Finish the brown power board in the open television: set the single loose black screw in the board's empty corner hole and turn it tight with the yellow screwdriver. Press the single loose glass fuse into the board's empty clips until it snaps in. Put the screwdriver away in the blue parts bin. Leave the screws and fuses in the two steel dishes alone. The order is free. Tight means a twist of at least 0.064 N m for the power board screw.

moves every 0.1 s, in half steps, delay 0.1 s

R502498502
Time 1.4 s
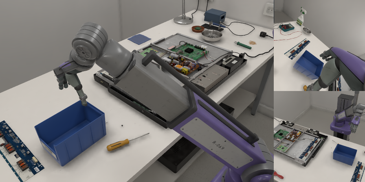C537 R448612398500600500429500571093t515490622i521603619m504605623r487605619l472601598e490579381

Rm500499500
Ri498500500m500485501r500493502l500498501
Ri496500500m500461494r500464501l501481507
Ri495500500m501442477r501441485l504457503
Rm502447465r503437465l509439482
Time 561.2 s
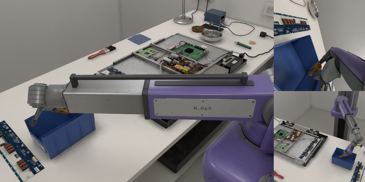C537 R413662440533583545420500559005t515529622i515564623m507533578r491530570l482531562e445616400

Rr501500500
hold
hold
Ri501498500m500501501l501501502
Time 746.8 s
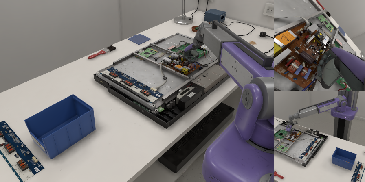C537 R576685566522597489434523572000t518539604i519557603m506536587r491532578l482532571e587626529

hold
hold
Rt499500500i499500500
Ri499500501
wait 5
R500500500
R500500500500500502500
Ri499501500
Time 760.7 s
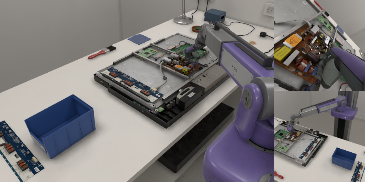C537 R576684561519597487438522575000t518540604i520552602m507532573r492529566l483531559e587625523

hold
hold
Rt500503498i500498499m500500501r500501499
Rt500502499m500501503r500501501l501500503
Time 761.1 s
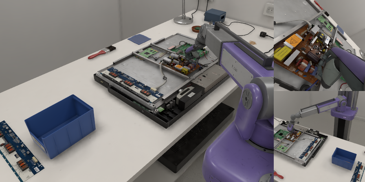C537 R576684560519597487438522575000t517540604i520552602m507532573r492529566l483531559e587625523

Rm500501504r499501502l501500504
Ri500499499m500501504r499500502
Rr499500501l500500503
hold
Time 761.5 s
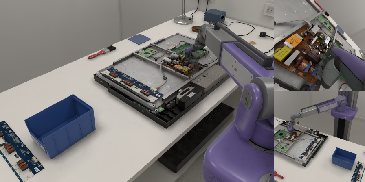C537 R576684560519597487438522575000t517540604i520553602m507533577r492530570l483531562e587625523

Rm500500501
R500500498l501500502
hold
hold
R500500498r500500499
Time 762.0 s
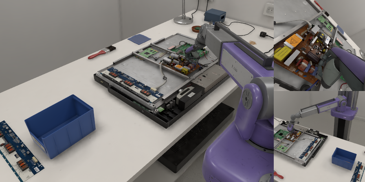C537 R576685560519597487438522575000t517540604i520553602m507533578r492530570l483531563e587626523

hold
hold
Rr500500499
Rt501502498
Rt501503498i500498499r500500498l501500500
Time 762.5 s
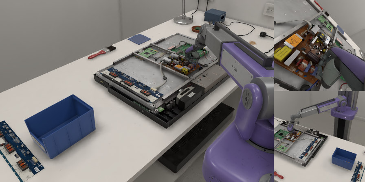C537 R576685560519597487438522575000t517540604i520553602m507533578r492530571l483531563e587626523

Rm500500499r500500497
Rt501504498i500497499m500500498l501500499
Rm500500497r500500496l501500498
Rm500500497
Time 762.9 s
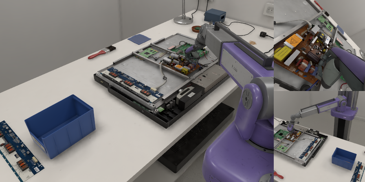C537 R576685560519597487438522575000t517540604i520553602m507533576r492530569l483531562e587626523

Rr500500496l501500498
Rm500499498
hold
hold
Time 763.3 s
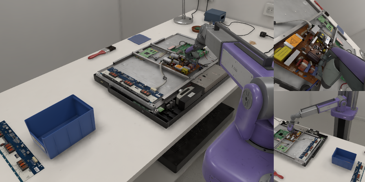C537 R576685560519597487438522575000t517540604i520552602m507533574r492530566l483531559e587626523

hold
R500498500
R500496500
hold
R500496500t501503498i500498499m500501501r499500500l501500502
R500494500m500501502
